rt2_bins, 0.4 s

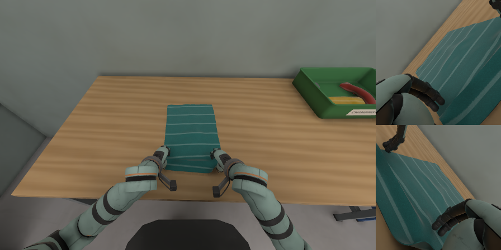R 374 -107 23, 16 4 -99, 95 25 17, 34, tips 13 16 105, 18 62 105, 4 63 105. L 386 86 23, 17 -2 -99, -97 15 -17, 34, tips 13 -16 105, 18 -63 105, 3 -63 105. Base. Head 0 43. Camera 150 0 542, 62 0 -78, 0 -100 0

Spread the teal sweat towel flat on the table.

0 126 128 141 128 128 129 148 128 128 128 128 128 128 128 128 128 126 127 141 126 128 126 147 128 128 128 128 128 128 128 128 128 128 128 128 128 128
